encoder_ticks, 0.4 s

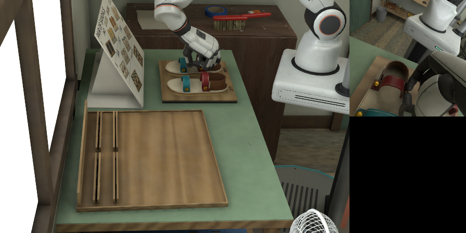R joints -20 32 103 -35 100 162, 460 87 39, 6 -18 -98, -97 -22 -2, 0, tips 25 52 155, 26 79 157, 9 64 89, -15 60 80, -31 59 73. Torso joints 533. Base. Camera 86 1765 923, 23 -81 -54, -96 -29 4
1823,2409,3215,1648,3180,3894,0,25,52,155,26,79,157,9,64,89,-15,60,80,-31,59,73,533,0,0,2048

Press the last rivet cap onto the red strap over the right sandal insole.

1823,2419,3215,1653,3167,3901,0,25,60,151,27,72,154,9,64,89,-14,60,79,-30,59,73,532,0,0,2048
